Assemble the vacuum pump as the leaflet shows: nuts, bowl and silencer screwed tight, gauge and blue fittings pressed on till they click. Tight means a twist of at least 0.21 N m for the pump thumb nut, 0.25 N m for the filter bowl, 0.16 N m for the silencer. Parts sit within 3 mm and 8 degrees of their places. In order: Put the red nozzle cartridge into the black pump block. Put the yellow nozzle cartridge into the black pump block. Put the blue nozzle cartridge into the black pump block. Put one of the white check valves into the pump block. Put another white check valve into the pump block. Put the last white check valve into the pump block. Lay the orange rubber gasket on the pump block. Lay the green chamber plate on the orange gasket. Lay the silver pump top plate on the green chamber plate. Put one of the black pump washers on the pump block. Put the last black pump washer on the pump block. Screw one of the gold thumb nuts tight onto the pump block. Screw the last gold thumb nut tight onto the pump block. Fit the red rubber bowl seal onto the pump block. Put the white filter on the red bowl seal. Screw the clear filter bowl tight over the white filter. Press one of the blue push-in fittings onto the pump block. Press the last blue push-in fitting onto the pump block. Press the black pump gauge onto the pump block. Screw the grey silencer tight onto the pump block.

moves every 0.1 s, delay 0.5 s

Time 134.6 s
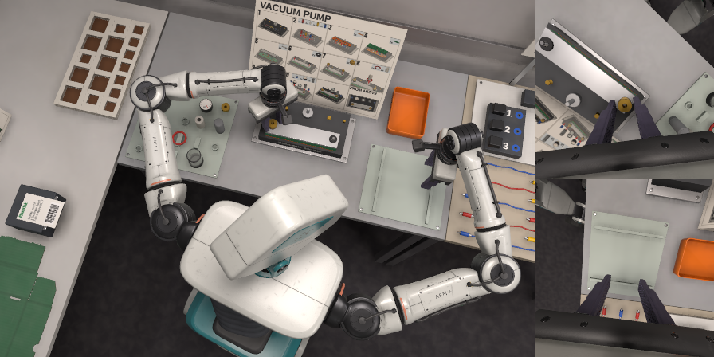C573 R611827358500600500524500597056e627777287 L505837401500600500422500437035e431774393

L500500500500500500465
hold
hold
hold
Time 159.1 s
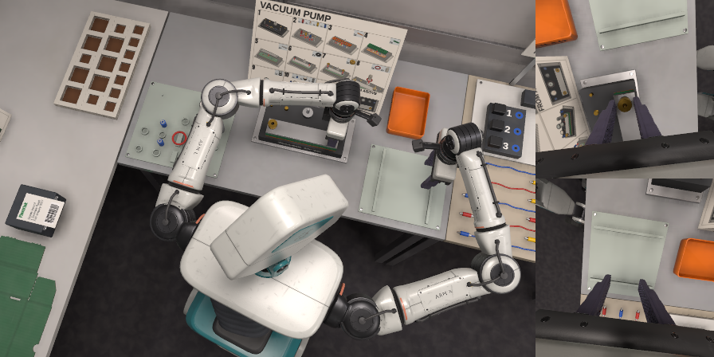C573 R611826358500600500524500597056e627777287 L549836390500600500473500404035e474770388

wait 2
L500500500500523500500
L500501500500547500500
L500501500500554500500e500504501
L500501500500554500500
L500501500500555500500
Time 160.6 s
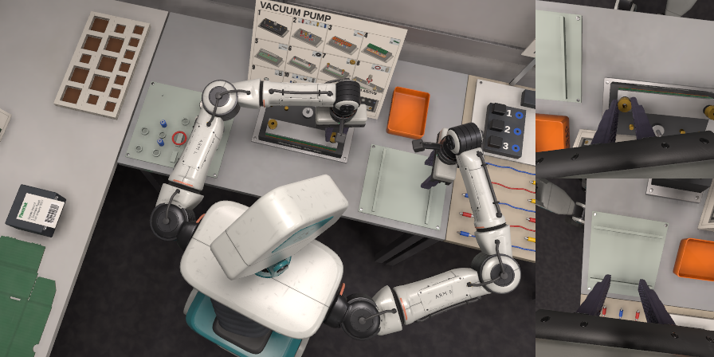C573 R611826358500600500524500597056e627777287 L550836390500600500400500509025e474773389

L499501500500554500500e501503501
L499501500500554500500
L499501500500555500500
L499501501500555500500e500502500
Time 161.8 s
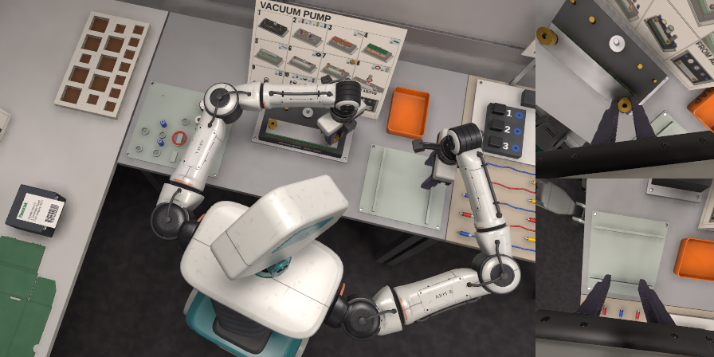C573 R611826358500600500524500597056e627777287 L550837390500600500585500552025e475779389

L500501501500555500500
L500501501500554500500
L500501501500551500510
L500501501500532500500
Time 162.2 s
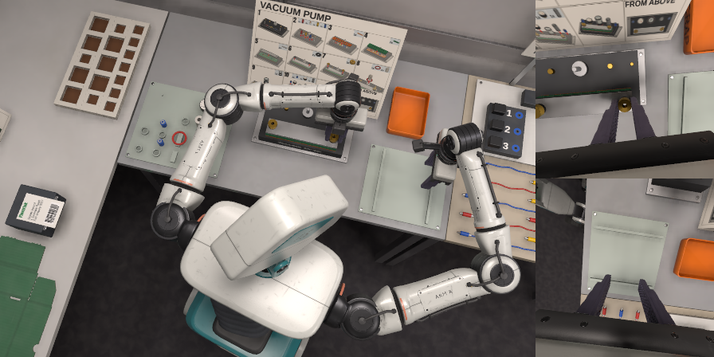C573 R611826358500600500524500597056e627778287 L549837390500600500596500472025e475780389

hold
L500500501500501500500
Le499496500
hold
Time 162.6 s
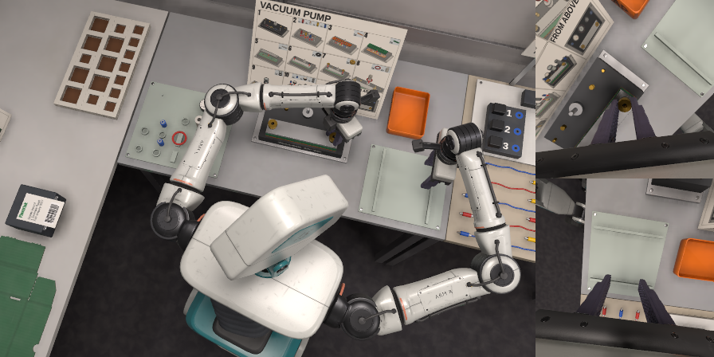C573 R611826358500600500524500597056e627777287 L549837390500600500544500410025e475781390

L501500499
hold
L500500500
hold
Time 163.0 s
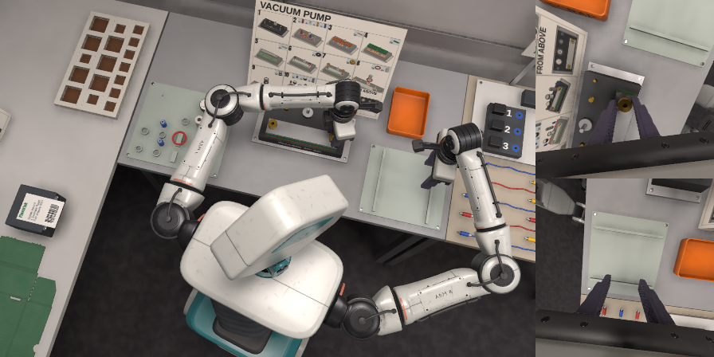C573 R611826358500600500524500597056e627777287 L549837390500600500517500401035e475781390

hold
L500500500500477500500
L500500500500454500500
L500500500500446500500e498498500
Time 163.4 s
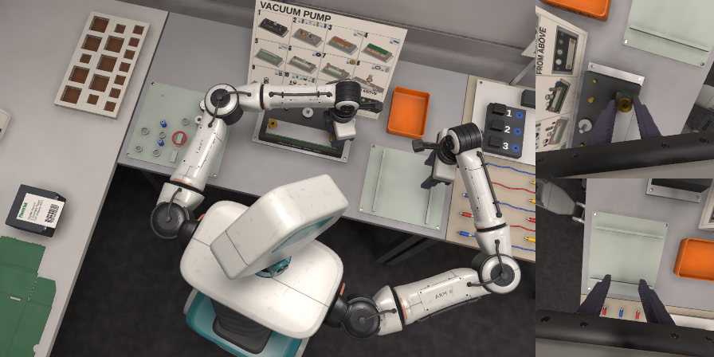C573 R611827358500600500524500597056e627777287 L549837390500600500517500402035e475781390

L500500500500446500500
L500500500500446500500
L500500500500445500500e498497500
L500500500500445500500
L500500500500445500500
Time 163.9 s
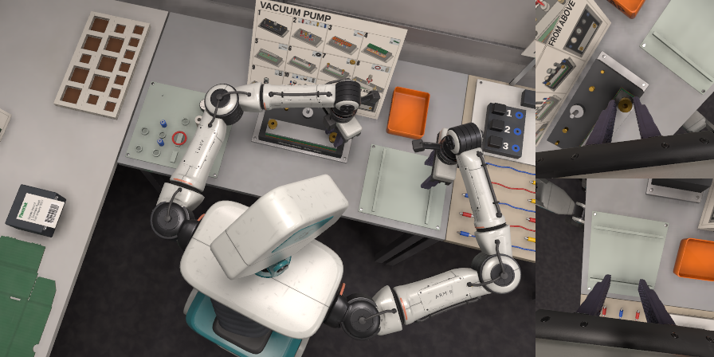C573 R611826358500600500524500597056e627777287 L549837390500600500558500419035e475781390

L500500500500445500500e501495499
L500500500500446500500
L500499500500446500500
L500500500500445500500
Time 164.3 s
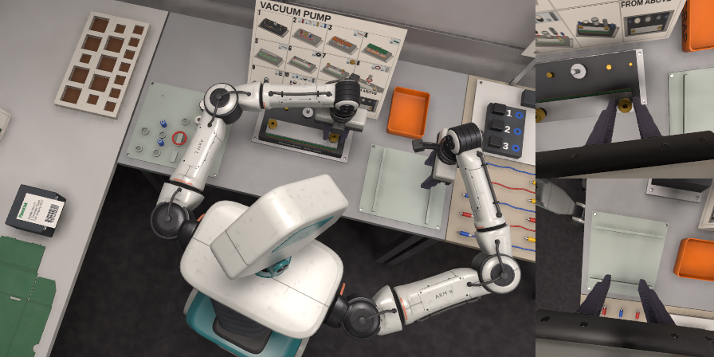C573 R611826358500600500524500597056e627777287 L549837390500600500599500488035e475780390

L500500500500445501500e501496499
L500500499500446501500
L500500500500446500500
L500501500500445500500e497498500
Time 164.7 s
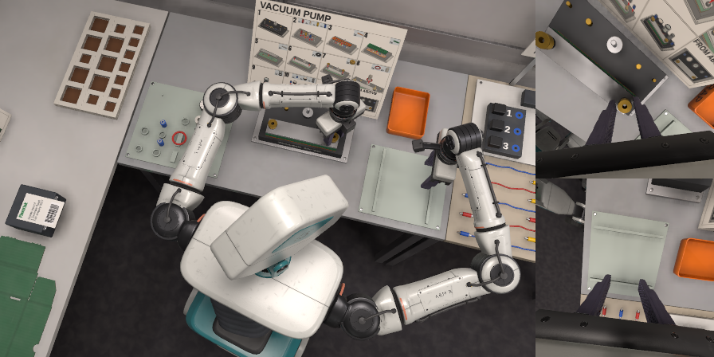C573 R611826358500600500524500597056e627778287 L549837390500600500576500565035e475778389

L500500500500445500500
L500500500500446500500e499494499
L500500500500446500500
L500499500500445500500
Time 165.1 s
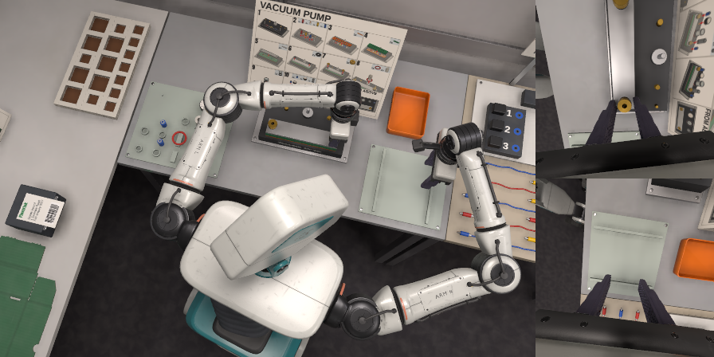C573 R611826358500600500524500597056e627777287 L549837390500600500502500600035e475777389

L500500500500445499500
L500500500500446499500e498495500
L500500500500446500500
L500500500499445500500e500495499
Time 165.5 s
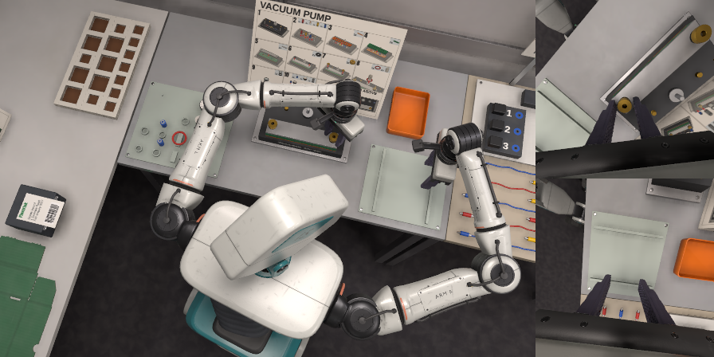C573 R611827358500600500524500597056e627777287 L549837390500600500428500569035e475776389

L500500500500445500500
L500500500500445500500e499492498
L500500500500446500500
L500499500500450500500
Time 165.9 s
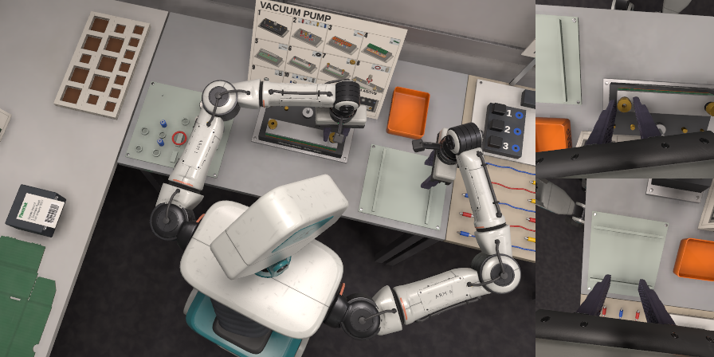C573 R611826358500600500524500597056e627777287 L549837390500600500400500493035e474774389

L500500500500468500500
hold
hold
L500500500500500499465
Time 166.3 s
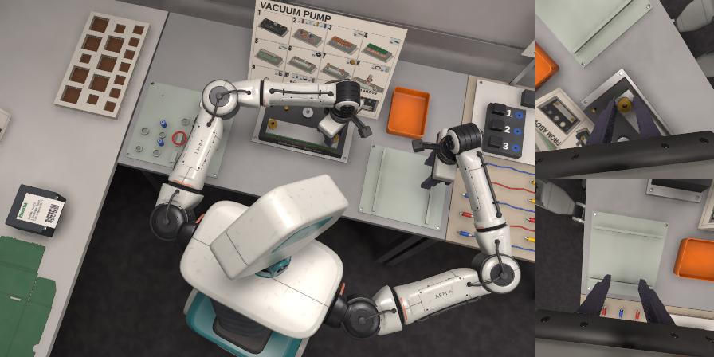C573 R611827358500600500524500597056e627777287 L549837390500600500439500421035e474771388

hold
L500500500
hold
hold
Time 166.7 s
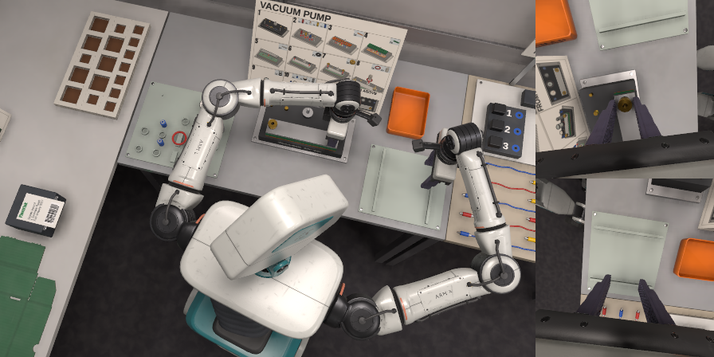C573 R611826358500600500524500597056e627777287 L549837390500600500473500404035e475770388

hold
hold
hold
L500500500500524500500
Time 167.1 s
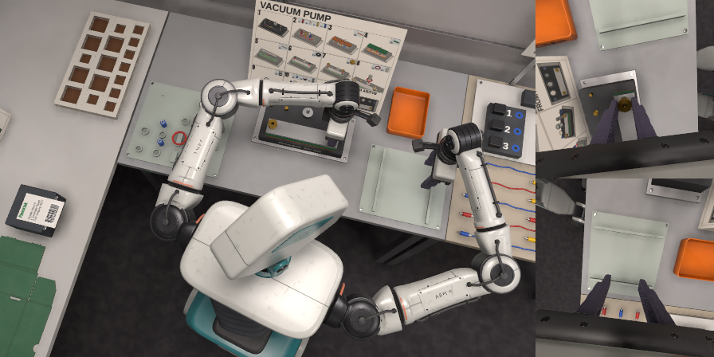C573 R611826358500600500524500597056e627777287 L549837390501600500473500404027e474770388

L500500500500547500500e501504501
L500500500500554500500
L500500500500554500500
L500500500500554500500e501505501
L500500500500555500500
L500500500500555500500
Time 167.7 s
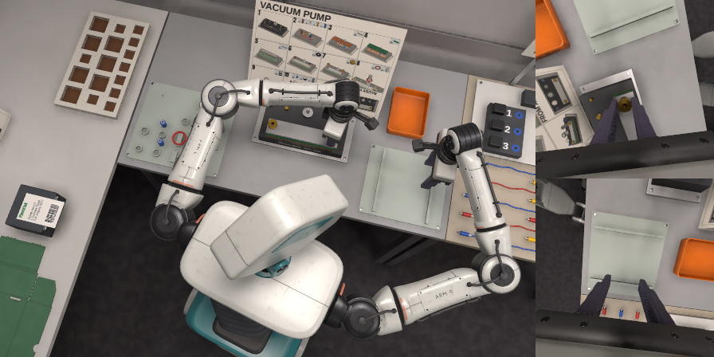C573 R611826358500600500524500597056e627777287 L549837390501600500450500413027e474771388

L500500500500555500500e501502500
L500500500500555500500
L500500500500554500500
L499500500500554500500
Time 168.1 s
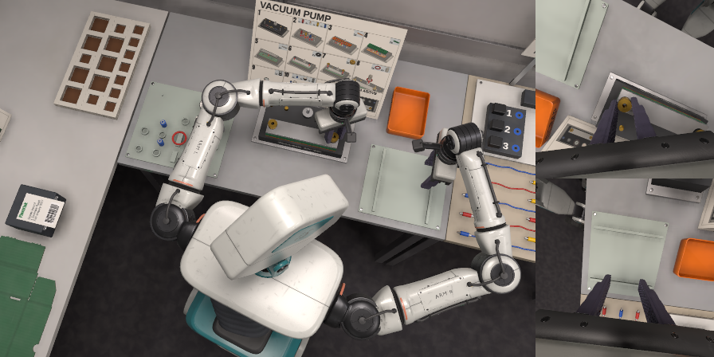C573 R611826358500600500524500597056e627777287 L549837390500600500402500478027e474773389

L499500500500555500500e499501500
L499500500500555500500
L499500500500555500500
L499500500500555500500
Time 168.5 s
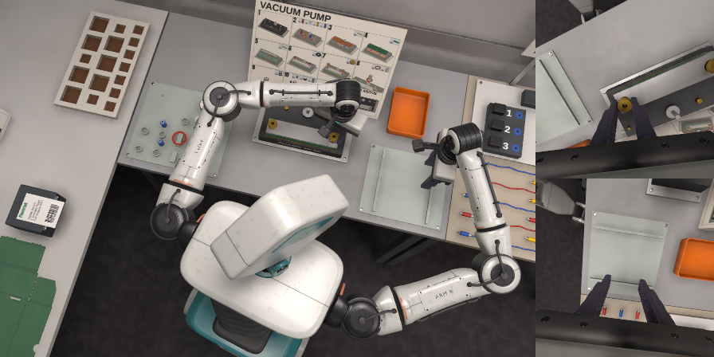C573 R611827358500600500524500597056e627777287 L550837390500600499418500558027e475775389

L499500500500554500500e498502501
L499500501500554500500
L499500501500555500500
L499500501500555500500e499500500
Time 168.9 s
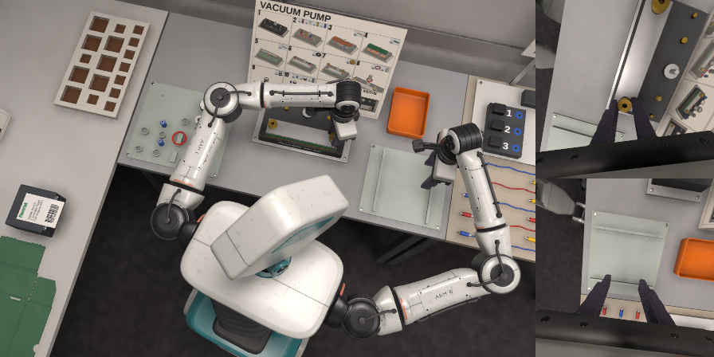C573 R611827358500600500524500597056e627778287 L550837390500600500488500599027e475777389

L499500501500554500500
L499500501500554500500
L499500501500555500500
L500500501500555500500e501500500
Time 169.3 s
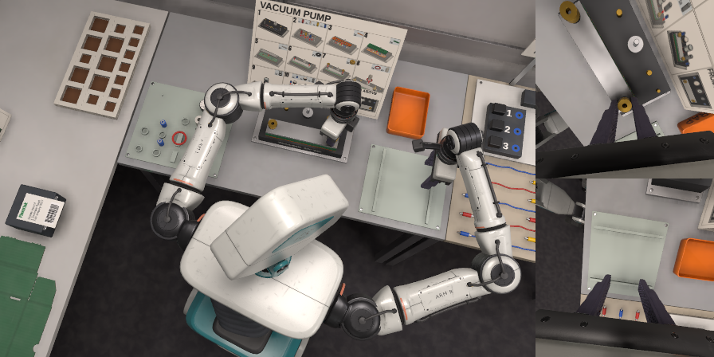C573 R611826358500600500524500597056e627777287 L550837390500600500565500576027e475778389

L500500501500554500500
L500500501500554500500
L500500501500555500500
L500500501500555500500e501499500
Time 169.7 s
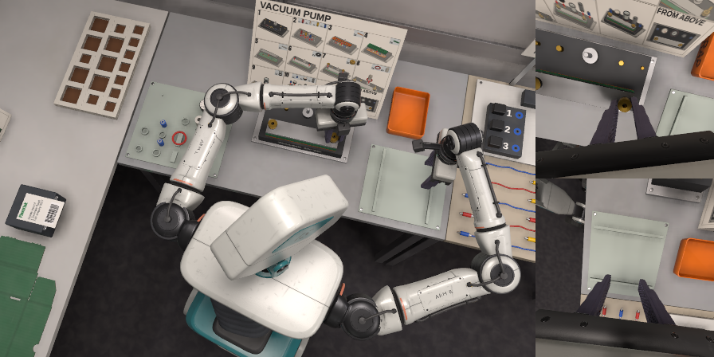C573 R611826358500600500524500597056e627777287 L550837390500600500600500503027e475779389

L500500501500551500510
L500500501500531500509
L500500501500511500500
hold
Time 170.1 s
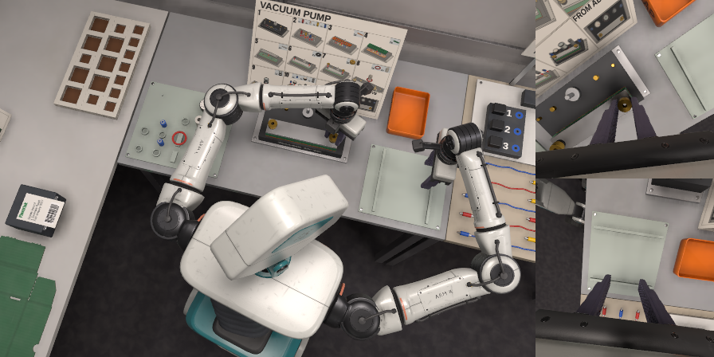C573 R611826358500600500524500597056e627777287 L549837390500600500569500428027e475781390

hold
hold
hold
hold
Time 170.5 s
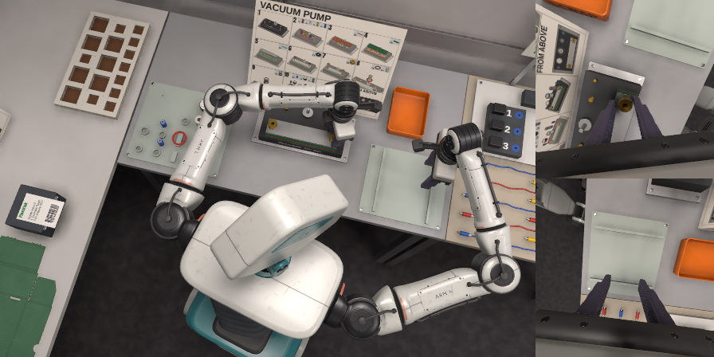C573 R611827358500600500524500597056e627777287 L549837390500600500517500401037e475781390

L500500500500477500500
L500500500500453500500
L500500499500446500500e502495499
L500500499500446500500
L500500500500445500500
L500500501500445500500
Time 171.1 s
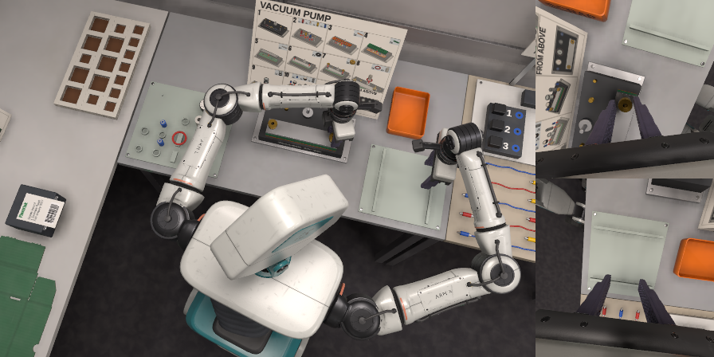C573 R611826358500600500524500597056e627777287 L549837390500600500521500402036e475781390

L500500501500445500500e500498500
L500500500500445500500
L500500500500446500500e500497500
L500500500500446500500
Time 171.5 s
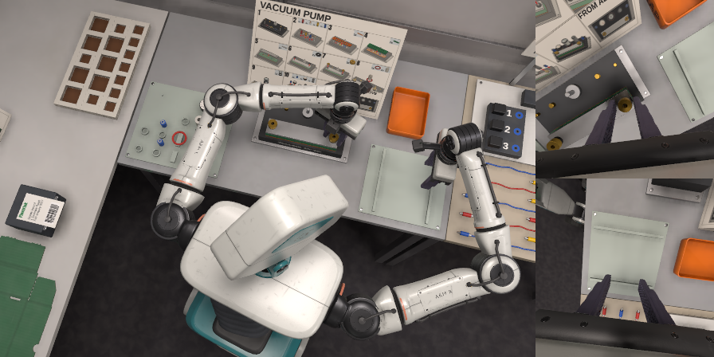C573 R611827358500600500524500597056e627778287 L549837390500600500586500449036e475780390

L501500500500445500500e500495499
L500500499500445500500
L500500500500446500500
L500500500500446500500e500496499
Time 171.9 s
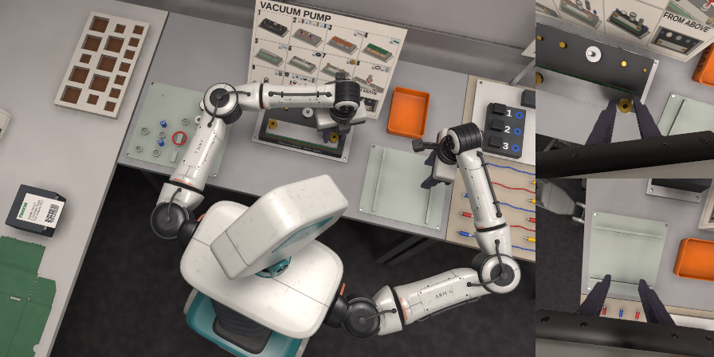C573 R611826358500600500524500597056e627777287 L549837390500600500596500529036e475780390

L500500500500445500500
L500499500500445500500
L500500500499445500500
L500500500499445500500e498496500
